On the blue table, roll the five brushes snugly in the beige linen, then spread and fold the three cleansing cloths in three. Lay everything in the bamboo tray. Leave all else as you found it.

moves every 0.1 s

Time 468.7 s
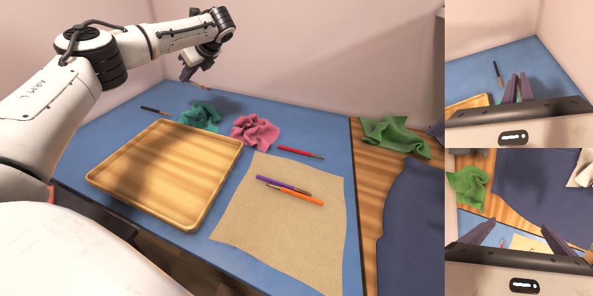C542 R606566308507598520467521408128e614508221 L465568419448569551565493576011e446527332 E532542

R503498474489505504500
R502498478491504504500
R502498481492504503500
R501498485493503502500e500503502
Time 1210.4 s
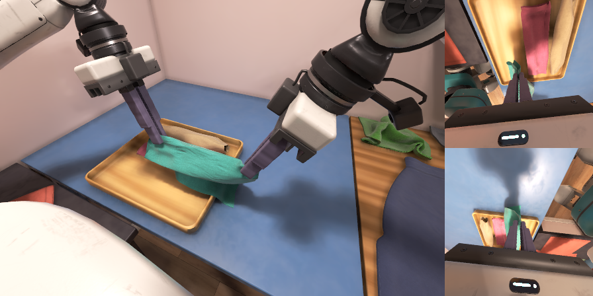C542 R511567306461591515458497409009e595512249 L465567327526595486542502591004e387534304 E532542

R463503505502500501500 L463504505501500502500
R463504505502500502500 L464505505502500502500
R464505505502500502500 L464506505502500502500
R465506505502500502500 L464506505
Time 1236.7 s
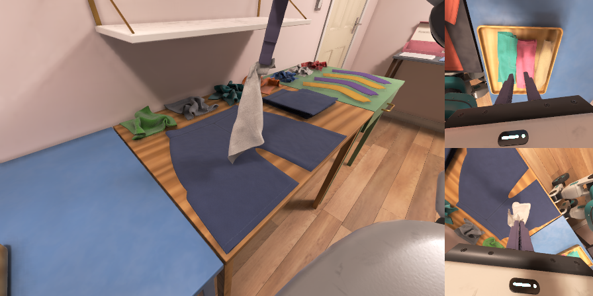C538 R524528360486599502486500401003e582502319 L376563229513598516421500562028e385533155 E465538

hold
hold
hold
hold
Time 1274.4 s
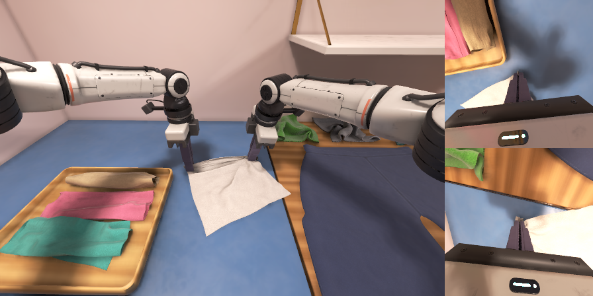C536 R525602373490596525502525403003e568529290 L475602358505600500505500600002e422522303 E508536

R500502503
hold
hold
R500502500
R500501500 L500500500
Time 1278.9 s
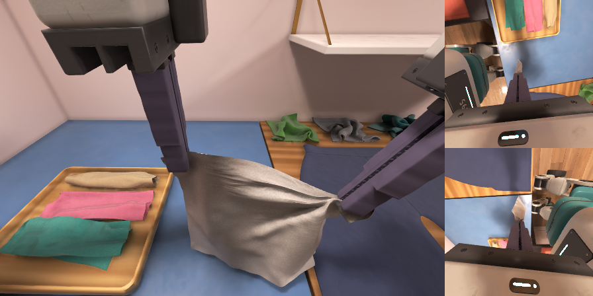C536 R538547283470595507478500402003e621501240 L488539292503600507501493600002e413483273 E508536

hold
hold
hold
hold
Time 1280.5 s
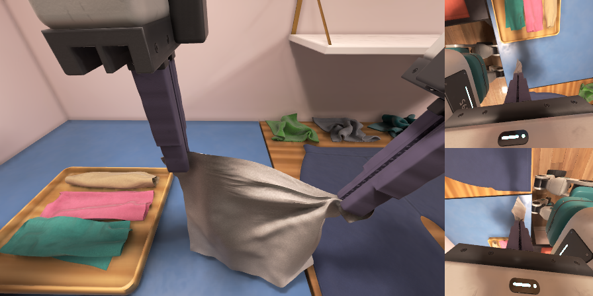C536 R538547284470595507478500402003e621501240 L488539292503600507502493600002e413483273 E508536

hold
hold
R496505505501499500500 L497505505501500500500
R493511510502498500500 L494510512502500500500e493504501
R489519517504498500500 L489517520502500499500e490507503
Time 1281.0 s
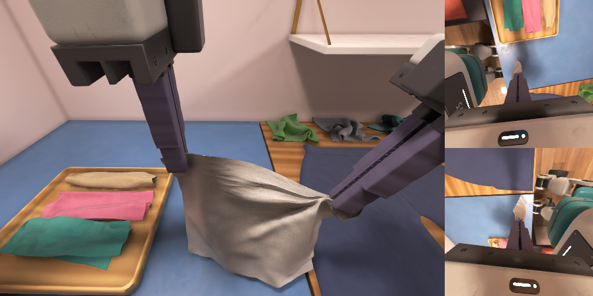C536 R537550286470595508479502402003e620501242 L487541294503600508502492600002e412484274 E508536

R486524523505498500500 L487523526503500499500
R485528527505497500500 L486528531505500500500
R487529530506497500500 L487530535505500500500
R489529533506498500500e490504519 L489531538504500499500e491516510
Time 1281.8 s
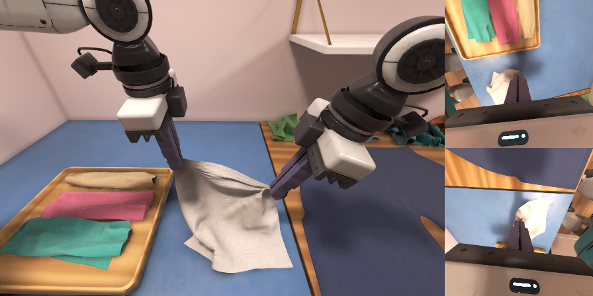C536 R527575313470594518486515402003e611505260 L477568324505598518501482598002e404498283 E508536

R497526531 L496531533
R498526529 L498531531501500499500
R499525528 L499531529500500499500
R500524526e490511515 L499529527499500499500e508514513
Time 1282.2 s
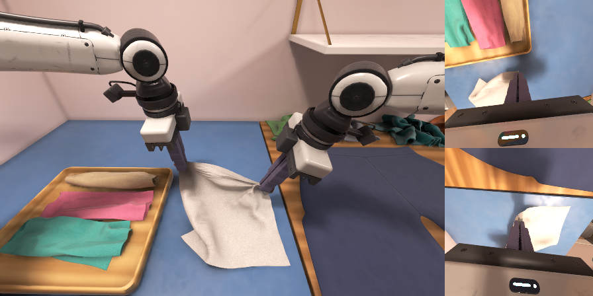C536 R526586326470593520486516402003e606511269 L476582338506598518501482598002e406506290 E508536

R500523524500500500500 L499527525498500499500
R500519520498500500500 L500524522497500499500
R500516517497500500500 L500521518497500500500
R500513514496500500500 L500518515496500501500
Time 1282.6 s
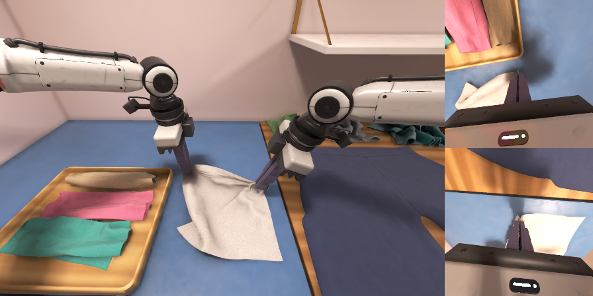C536 R526595335470594517486513402003e602517275 L475593348507599513501487599002e411513296 E508536

R500511511496499500500 L500516513495500501500
R500510510496499500500 L500514512495500501500
R500509509496499500500 L500512510496500500500
R500507507496500500500 L500510508497500500500
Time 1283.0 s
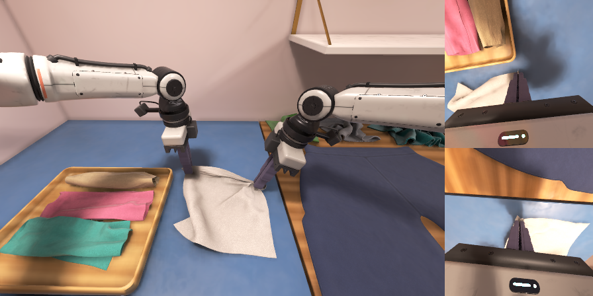C536 R525600340469595510488506401003e597522280 L475599354506600505501495600002e417518300 E508536

R500505505 L500507505498500500500
R500502502499500500500 L500503503
R500501500
hold
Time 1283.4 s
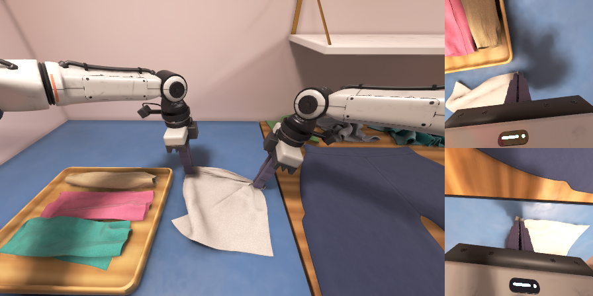C536 R526601341469595508488504401003e596524281 L475601355506600503502496600002e418520301 E508536

hold
hold
hold
R500500501500500500510 L500500500499500501510
R500500501500500500505 L500500500498500501506
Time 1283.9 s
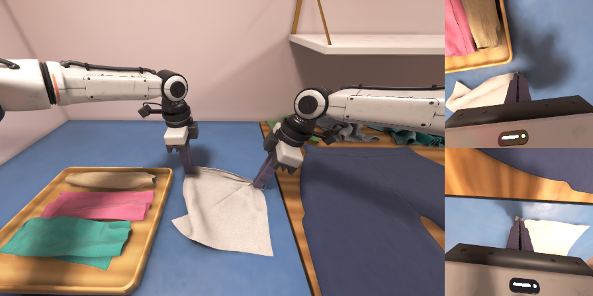C536 R526601341469595508488504401004e596524281 L475601355505600503502497600002e419520302 E508536

R500500500500499500509 L500501501498500500508
R500500500501499500500
R500500501501500500506 L500501501499500500510
R500499501 L501500501499500500500
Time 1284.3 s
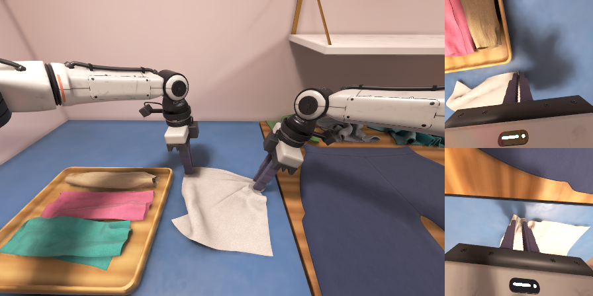C536 R526601341469595508488505401018e596524281 L475602356505600501502499600012e420521302 E508536

R500499501500500500505 L500500501499500500500
R500498501
R500498501500500500504 L500500501
R501497501 L500500503e503498500
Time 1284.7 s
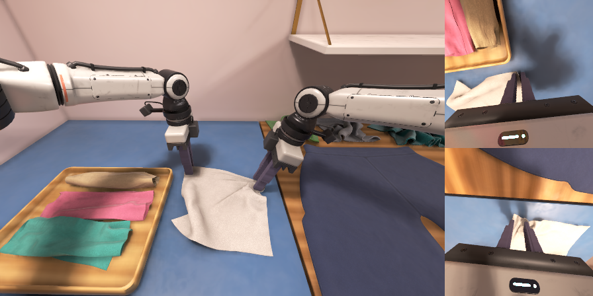C536 R526600342469595508488505401027e596524281 L475602356505600500502500600012e421521302 E508536

R501496501 L500500505e505498501
R502495502 L500500507
R502494502499500500504 L501500508500500500503
R502493501 L500498509
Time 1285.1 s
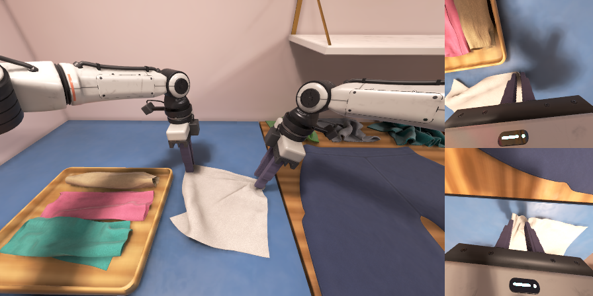C536 R526598342469595507488504401031e596523281 L475602359505600500502500600012e423522303 E508536

R502492501499500500500 L500496510500500499508
R503490502499500500500e497494500 L500492510500500498500
R503489502498500500500 L500488508500500498507
R503488502498500500500 L499485507500500498500
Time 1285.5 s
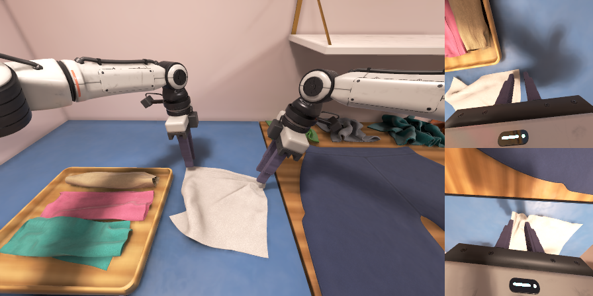C536 R528593343469595505488502401031e595521281 L475597363508600499502501600027e425522304 E508536

R503489502498500500500 L499484506500500498500
R503492501 L499487504500500498500
R502495501 L500491503
R501497501 L500496502
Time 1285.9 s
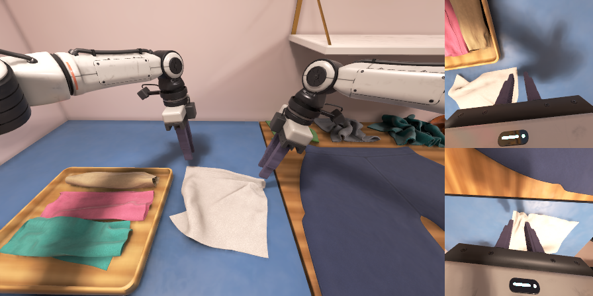C536 R529590344469595504488501401031e594520281 L475592365510599499502500600027e425521304 E508536

hold
hold
hold
R499501493499500499500 L500499493500502500500
R497501485499501498494 L499498485500504499494
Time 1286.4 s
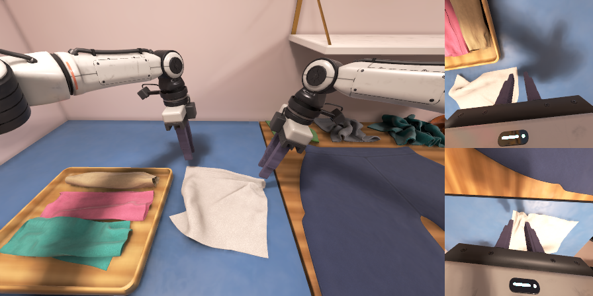C536 R528590343470595504488500401031e594520280 L475592364510600499503501600027e424521303 E508536

R496501475500501497500e508489492 L498496475500507499500e480489491
R495501468500501497500e509486490 L499495467500509500500
R493501463499501496494e507486490 L499494462500510500494
R493502461499501495500e505486491 L498496460500511500500
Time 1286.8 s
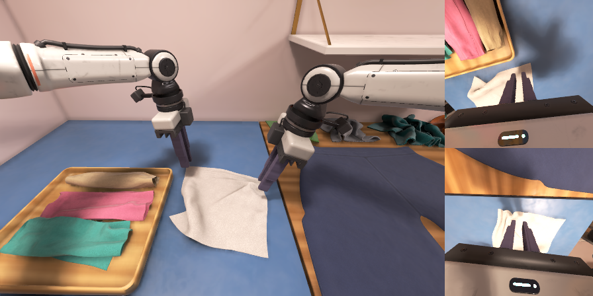C536 R526591329475597504486500401019e598514276 L474590350510599499516500599016e414516299 E508536

R493504461499501495494e502486492 L499498459499512500494
R493505462499502496500e500486493 L499501458499512500500
R493507463498502495496e497488495 L499506459499513501497
R493507465498501495500e494489497 L500509460499513501500
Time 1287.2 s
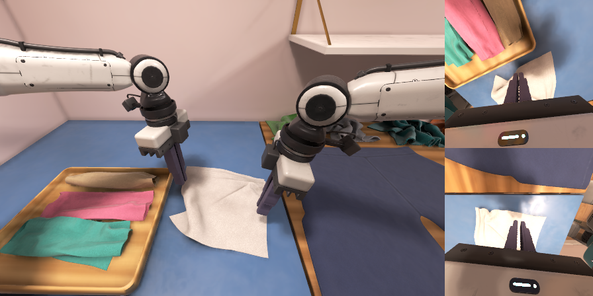C536 R523593312482598504484501401008e598508273 L474591332509600497534499594004e405513293 E508536

R495509467498501495497 L500511462499512501497
R495509471499501496500 L500512465500511501500
R495509478499501496500 L500512473500508501500
R497509484499501497500 L500511481500506501500
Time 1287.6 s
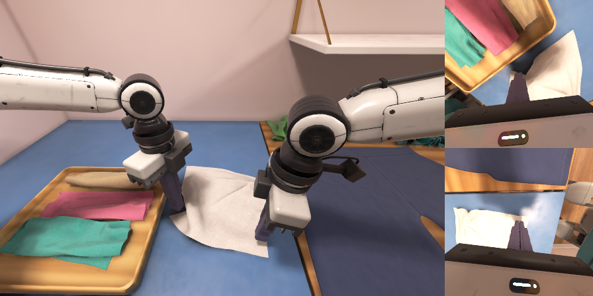C536 R521597300489599503482501402000e594505273 L474596317507600497549499587000e401514291 E508536

R499510491499500498500 L500511489
R500510496499500498500 L501511495500501501500
R500509498 L501510498
R500508499500500499500e494499503 L500509498500500501500e504498502
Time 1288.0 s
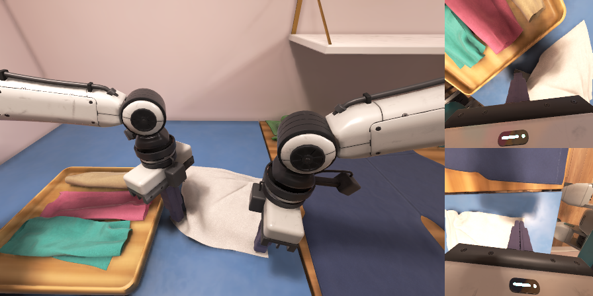C536 R521601297492600502481500402000e592505275 L474601314506600497551500586000e401516292 E508536

R500506500500500499500 L500506499501500501500e504496501
R499504500 L501504500e503499501
Le501502501
hold
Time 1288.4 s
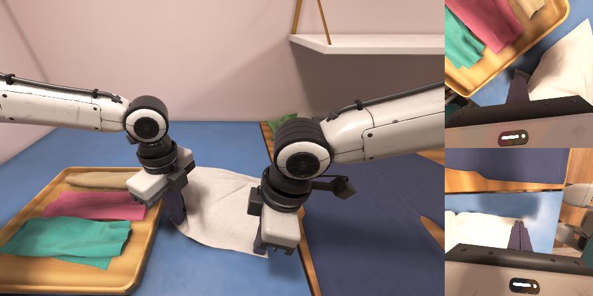C536 R520603297493600502481500402000e591505275 L474603314505600498551500586000e403515293 E508536

hold
R501501500 L499501498500498500500
R501501500500499500500 L499501496500495500500
R502501499 L499500494500491500500
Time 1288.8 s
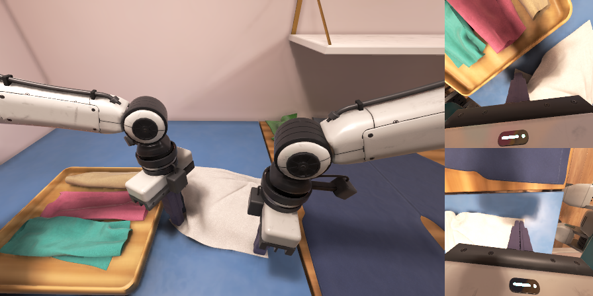C536 R520603297493600502482501402000e591505275 L474603313505600498548500588000e402515292 E508536

R504501499499498500500 L498500492499488500500
R504501499499498500500 L498501491499487500500
R504501499500498500500 L498501491500486500500
R504501499500498500500 L498500491500485500500
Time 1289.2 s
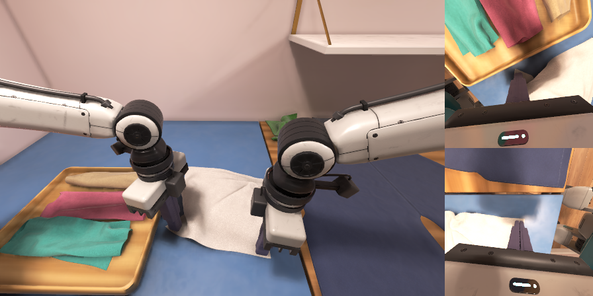C536 R522603296493600501485500401000e592506275 L473603309505600499530500595000e400514291 E508536

R504501499500498500500 L498501490500485500500e499494496
R504501499500497500500 L498501490500485500500
R504501499 L499500490499485500500
R504501499500498500500 L500501490499485500500
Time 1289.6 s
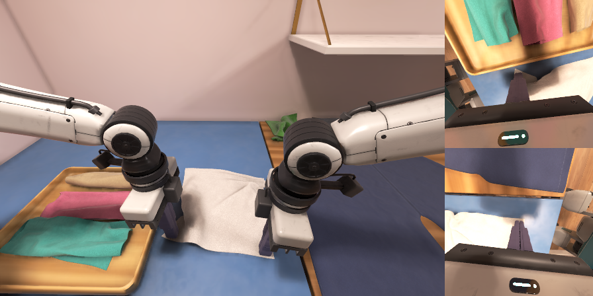C536 R523603296493600501488500401000e594506274 L473603305506600500507500600000e399512289 E508536

R504501499500497499500 L500501490500485500500
R504501498500497499500 L501500491500485501500
R504501499500497500500 L501501491499485500500
R504501499 L502501491499486500500
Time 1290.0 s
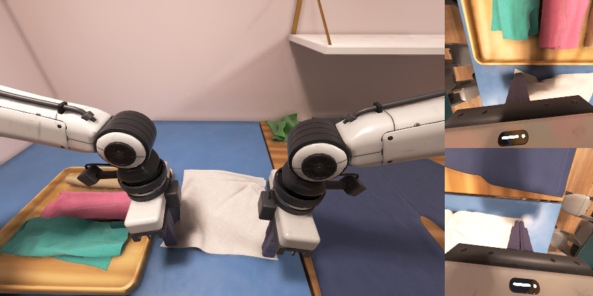C536 R525603296493600501492500400000e596506274 L473603301505600501483500599000e400511288 E508536

R503501499500498500500 L501500491500486500500e503493498
R504501499500497500500 L501501492500486500500e504492498
R504501499500497500500 L502501492500488500500
R503501499 L501500494500491500500
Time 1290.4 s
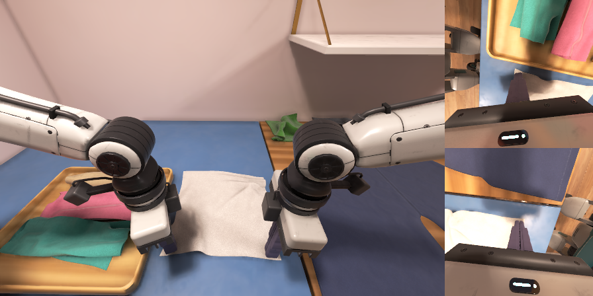C536 R526603295493600501496501400000e597507273 L474603297505600502463500593000e401508288 E508536

R501501499499499500500 L501500496500493500500
hold
hold
L500501500
hold
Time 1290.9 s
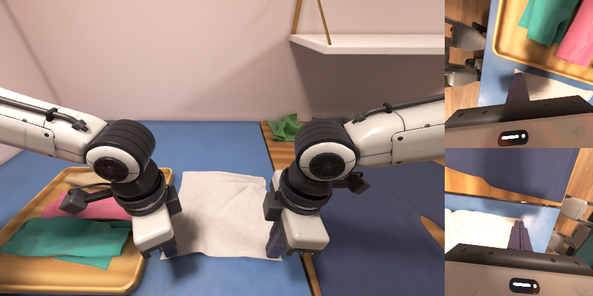C536 R527603295493600500497500400000e598507273 L474603296504600503458500591000e401507288 E508536

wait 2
R501498500 L500497501
R501494501500500500513 L500493502500501499510
R500488504 L500489504500502498507
R499485507500500501524 L500486506501503498509
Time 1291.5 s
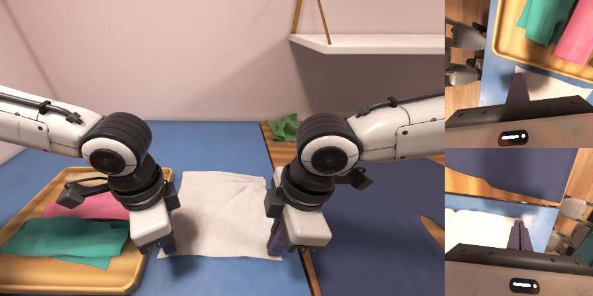C536 R527600296493600500497500400012e598506272 L474600297506600502459500591000e400507286 E508536

R500485513e501496497 L500484512501504497500
R500487519500500501510e499497499 L500485519501505497510
R500490527500499501500e496502504 L499488527501507496500
R501493534500499501510e494506508 L499491534501509496518
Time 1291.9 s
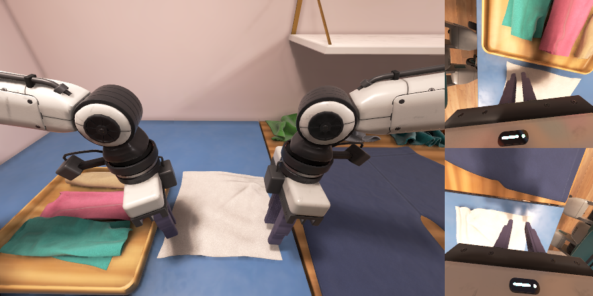C536 R527594304491600500498500400034e598506272 L474593305511599503467501594016e395509284 E508536

R500495538e491507510 L500492538501510496500
R500496538501499501510e489508511 L500492539502510496507
R501497538e488509511 L499493540502510496500
R501499537e486509512 L499495540502510495500
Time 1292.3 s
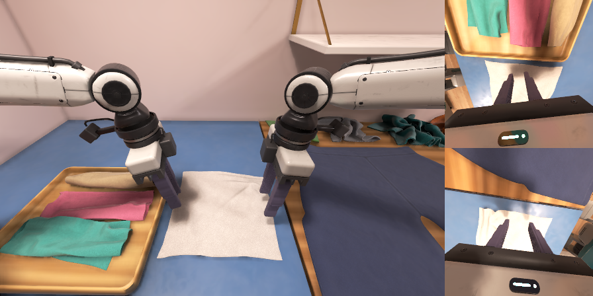C536 R527592321490599500499500400054e593510277 L473590322518598502482501598030e395513286 E508536

R501503534e486510512 L499497540501510495500
R501507531e486512512 L499499539501509495500
R501510527e487512511 L499501537501508495500
R500511523e488511509 L499502535502507496503
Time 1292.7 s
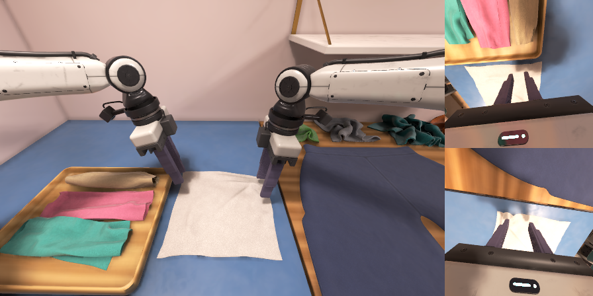C536 R528595335490599500499500400054e587515282 L473589339526597500496501600030e398518291 E508536

R500511518 L500502528502505497500
R501510512 L500502519501503498500
R501509506 L500502511
R500508502500500499500 L500502506501500500503
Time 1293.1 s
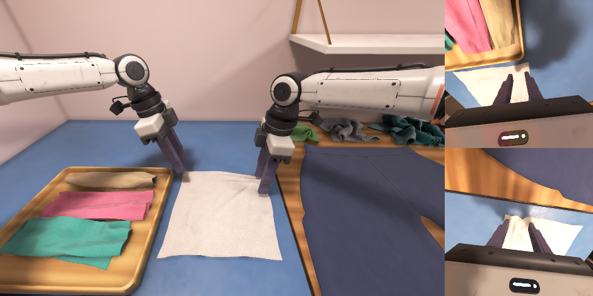C536 R528599340490599500499500400054e584519285 L473590348529596499502501600033e402521294 E508536

R500507501 L500502504
R500507501 L499502503500500500500
R500506500 L500501502
R500504500
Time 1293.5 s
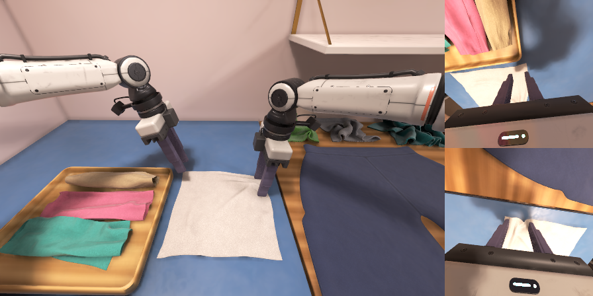C536 R528602341491600500499500400054e583520285 L473591350529596499502500600033e403521295 E508536

R500501500500500499500 L500500501
hold
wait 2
R500501500500500500505
hold
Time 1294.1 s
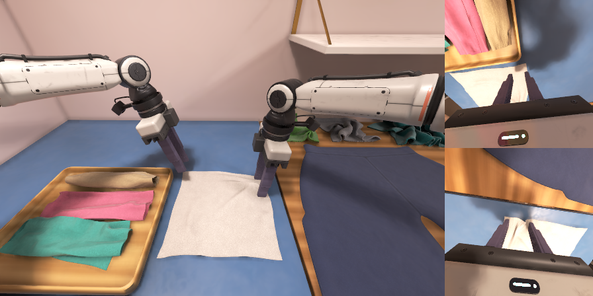C536 R528603341492600500499500400054e582521286 L473591350529596499502500600033e403521295 E508536

hold
hold
R500501500500500500505
R500501501
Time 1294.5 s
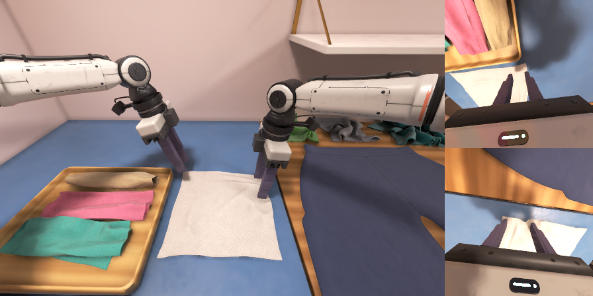C536 R528603341492600500499500400064e582521286 L473591350529596499502500600033e403521295 E508536

R500501502500500500505
R500501503
R500501503500500501505
R500501503
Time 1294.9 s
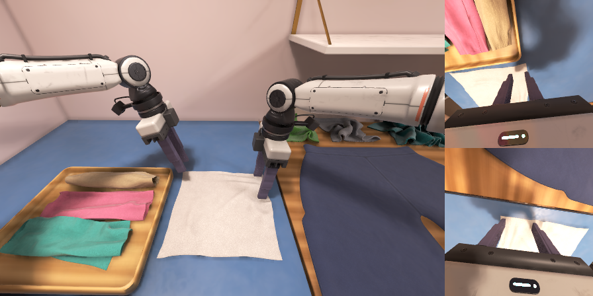C536 R528603342491600500499500400074e582521286 L473591350529596499502500600033e403521295 E508536

R500501503
R500501503
R500501503
R500501502
